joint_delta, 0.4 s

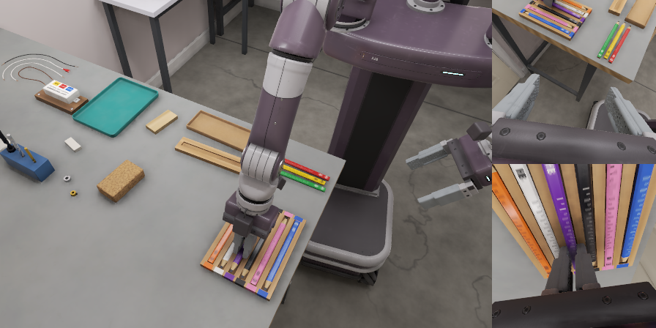R joints 9 53 35 62 -3 12 4, 576 -274 829, 30 -6 -95, 18 98 0, 11. L joints 2 18 54 101 98 46 4, 387 40 946, 20 -70 -68, -98 -20 -8, 94. Torso joints 771. Camera 899 -180 1522, -61 -17 -78, -29 96 1

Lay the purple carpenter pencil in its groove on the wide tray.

R499499501501497498504515
